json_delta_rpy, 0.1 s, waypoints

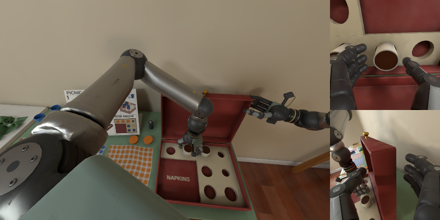R 666 -76 295, -10 99 -6, 98 9 -17, 76, tips 0 -47 145, 23 47 147, 0 47 147, -23 46 147. L 448 88 70, 0 1 -100, -35 94 1, 71, tips 0 45 145, 23 -43 147, 0 -44 147, -23 -43 147. Base. Head 32 46. Camera 125 42 680, 59 37 -72, 52 -85 0

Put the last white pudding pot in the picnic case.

{"right": {"position": {"x": 10.5, "y": -34.3, "z": -0.3}, "rotation": {"roll": 0.2, "pitch": -0.4, "yaw": 0.0}, "grip": 0.57, "thumb": {"thumb_x": 0.0, "thumb_y": 2.2, "thumb_z": 0.0}, "index": {"index_x": 0.0, "index_y": -3.3, "index_z": 0.0}, "middle": {"middle_x": 0.0, "middle_y": -3.0, "middle_z": 0.0}, "ring": {"ring_x": 0.0, "ring_y": -3.1, "ring_z": 0.0}}, "left": {"position": {"x": -5.1, "y": 1.9, "z": 33.9}, "rotation": {"roll": 0.1, "pitch": 0.1, "yaw": 0.0}, "grip": 0.58, "thumb": {"thumb_x": 0.0, "thumb_y": 1.8, "thumb_z": 0.0}, "index": {"index_x": 0.0, "index_y": -1.4, "index_z": 0.0}, "middle": {"middle_x": 0.0, "middle_y": -1.4, "middle_z": -0.1}, "ring": {"ring_x": 0.0, "ring_y": -1.3, "ring_z": 0.0}}, "base": {"forward": 0.2, "left": 0.0, "turn_left": 0.0}, "head": {"pan": -0.2, "tilt": 0.0}}
